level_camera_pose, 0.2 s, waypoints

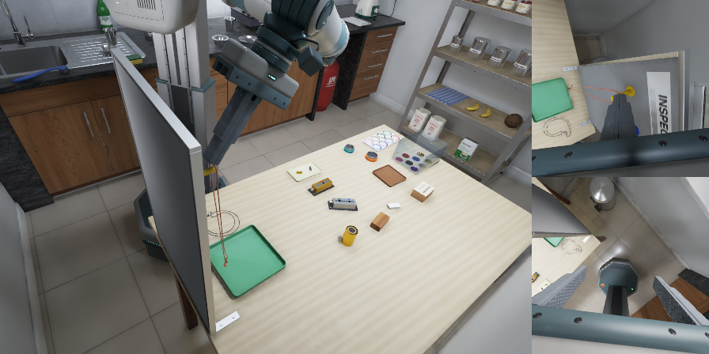R -466 146 703, 0 100 0, -95 0 31, 128. L -62 312 395, -47 82 -33, -67 -57 -47, 0. Camera 796, 5 67 74, 100 -7 0
R384537426500600500405500531128 L485578349453582467433443453000

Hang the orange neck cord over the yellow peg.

R384536426500600500405500531128 L482579347454582467433443453000
